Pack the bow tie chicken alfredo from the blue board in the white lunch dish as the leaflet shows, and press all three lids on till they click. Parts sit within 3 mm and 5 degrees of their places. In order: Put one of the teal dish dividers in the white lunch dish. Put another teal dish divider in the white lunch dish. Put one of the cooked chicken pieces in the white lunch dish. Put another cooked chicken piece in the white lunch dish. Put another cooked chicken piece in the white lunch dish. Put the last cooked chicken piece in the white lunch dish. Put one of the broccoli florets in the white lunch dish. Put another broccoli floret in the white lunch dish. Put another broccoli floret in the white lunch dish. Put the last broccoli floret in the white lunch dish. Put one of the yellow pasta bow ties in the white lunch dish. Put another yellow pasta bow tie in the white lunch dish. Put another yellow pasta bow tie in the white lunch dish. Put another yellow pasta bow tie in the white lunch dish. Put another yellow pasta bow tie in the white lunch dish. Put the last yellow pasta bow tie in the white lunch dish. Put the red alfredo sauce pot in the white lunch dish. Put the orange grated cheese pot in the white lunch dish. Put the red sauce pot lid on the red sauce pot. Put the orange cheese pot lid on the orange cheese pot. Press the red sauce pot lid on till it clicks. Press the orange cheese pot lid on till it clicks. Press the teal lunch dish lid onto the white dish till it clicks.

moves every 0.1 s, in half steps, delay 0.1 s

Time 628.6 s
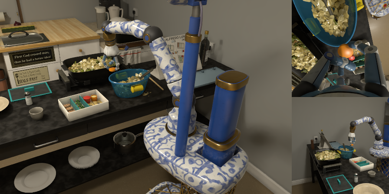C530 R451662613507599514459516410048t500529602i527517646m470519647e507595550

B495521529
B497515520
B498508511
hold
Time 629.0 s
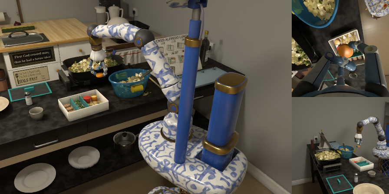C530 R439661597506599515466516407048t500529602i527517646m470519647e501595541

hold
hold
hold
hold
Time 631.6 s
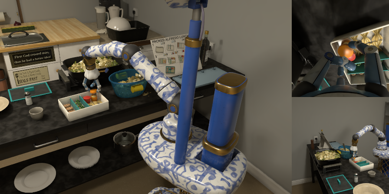C530 R426695612505599516471517406048t500529602i527517646m470519647e487617554

hold
R501506498508500506500
R503510492518500513500
R505510489523500516500
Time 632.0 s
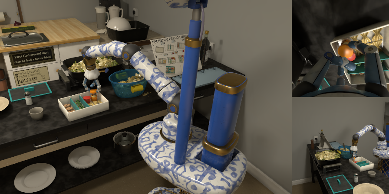C530 R426696612501598522470521407048t500529602i527517646m470519647e488612551

R507512490523500516500
R506516492516500512500
R503518492509500509500
R502516497
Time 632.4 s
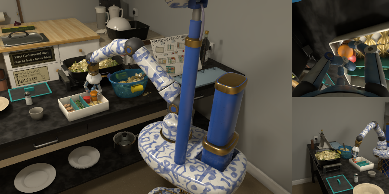C530 R427699610493594533467529410048t500529602i527517646m470519647e491605545

R501516498
R498510503
R495504507
hold
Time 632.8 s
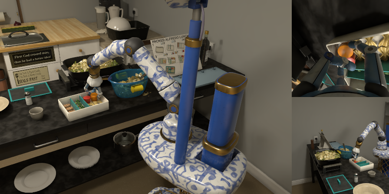C530 R427702610491594533467529410048t500529602i527517646m470519647e490606546

R499500502498500499500
R500500500497500498500
R500502503497500498500
R499500502497500498500
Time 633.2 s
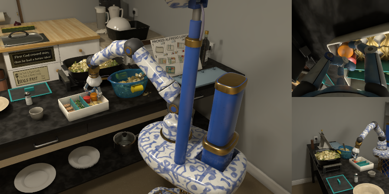C530 R426702611492594532467528410048t500529602i527517646m470519647e490607547

R500500500
R500500500498500499500
R500500500497500498500
R499500502
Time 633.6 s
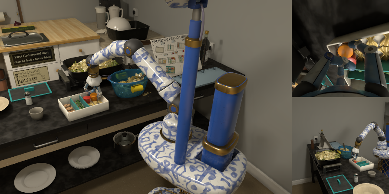C530 R426702611494595530468527409048t500529602i527517646m470519647e489609548

R499502502497500498500
hold
R500500500497500498500
R500500500
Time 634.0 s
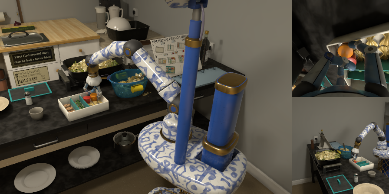C530 R426702611495596528468526409048t500529602i527517646m470519647e489610549

R499502502497500498500
hold
R502500501497500498500
hold
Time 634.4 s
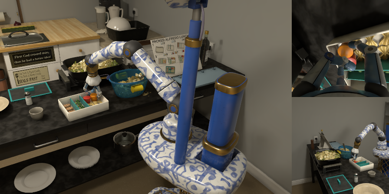C530 R426703611497596526469524408048t500529602i527517646m470519647e489611550

R500500500497500498500
hold
R499502502497500500500
R499502502496500499500
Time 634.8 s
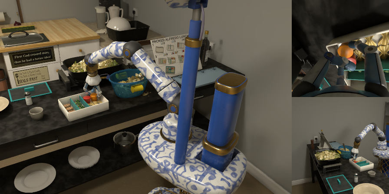C530 R426703611498597525469523408048t500529602i527517646m470519647e488612551

R499500502497500498500
R499500502497500498500
hold
hold
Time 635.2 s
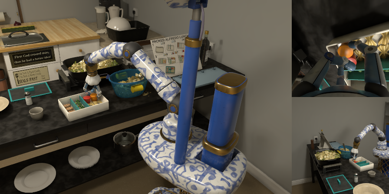C530 R426703611499598522469521407048t500529602i527517646m470519647e488614552

hold
hold
hold
hold
Ri504503500m495503500
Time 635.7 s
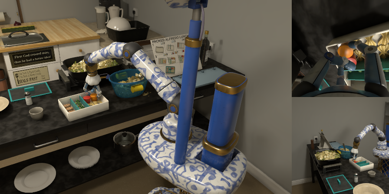C530 R426703612499598522469521407048t500529602i527517646m470519647e488614552

hold
Rm495503500
Ri503501500m497501500
Ri501499500m500499500
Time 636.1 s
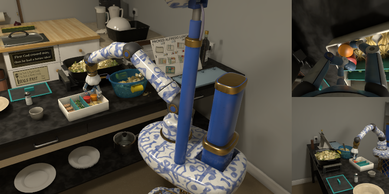C530 R426703612499598522469521407055t500529602i531520646m465522647e488614552

hold
Rm501498499
hold
hold
R494476491498500499500
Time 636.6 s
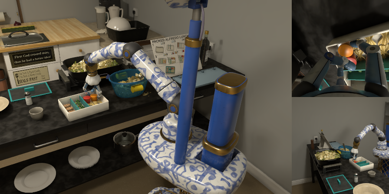C530 R426703611499598522469520407054t500529602i531518646m466520646e488614552

R486452478493500500500
R473454459478500499500
R464470450467500498500
R467488457471500499500
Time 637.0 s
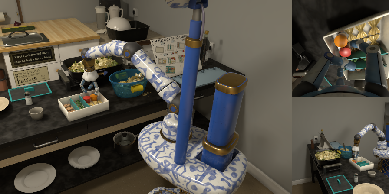C530 R421695604500600509469508405053t500529602i531518646m466520646e487616553

R477494467481498499500
R488498479490500500500
R496502492496500499500
R500500500
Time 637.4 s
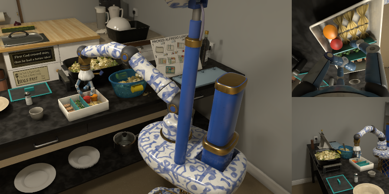C530 R418695599500600500470500405054t500529602i531518646m466520646e485619554

hold
hold
hold
R506500495502522501500
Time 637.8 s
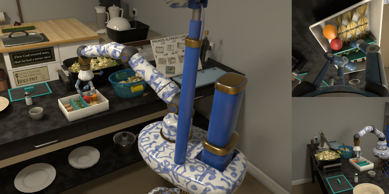C530 R418695599500600500468500405053t500529602i531518646m466520646e485620554

R512500487503546502500
R514498483503560502500
R514498483504566501500
R513498485504568501500
